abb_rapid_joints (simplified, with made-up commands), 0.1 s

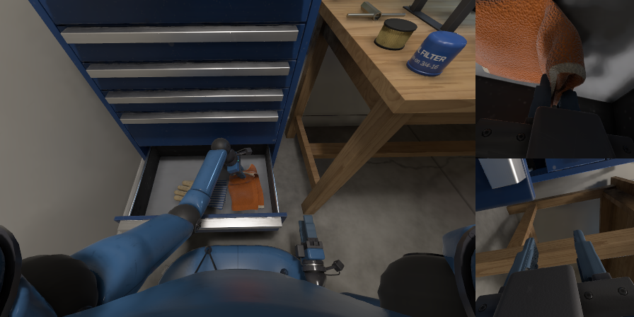R joints -77 -56 118 -95 -80 28, 299 -238 204, 100 -3 0, 0 0 100, 50. L joints -17 27 64 24 -86 108, 567 -23 76, -3 -41 -91, 100 3 -5, 14. Torso joints 116. Base. Head 0 55. Camera 102 0 872, 57 0 -82, 0 -100 0
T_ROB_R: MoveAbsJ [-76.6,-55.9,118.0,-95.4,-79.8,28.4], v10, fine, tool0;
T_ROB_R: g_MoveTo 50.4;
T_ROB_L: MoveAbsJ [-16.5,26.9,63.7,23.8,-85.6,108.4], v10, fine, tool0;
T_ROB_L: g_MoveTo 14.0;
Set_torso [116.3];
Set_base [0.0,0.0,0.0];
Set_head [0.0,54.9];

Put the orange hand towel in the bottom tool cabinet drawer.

T_ROB_L: MoveAbsJ [-16.2,30.0,55.8,24.3,-82.4,106.4], v400, fine, tool0;
T_ROB_L: g_MoveTo 8.0;
Set_base [-0.1,0.1,0.0];
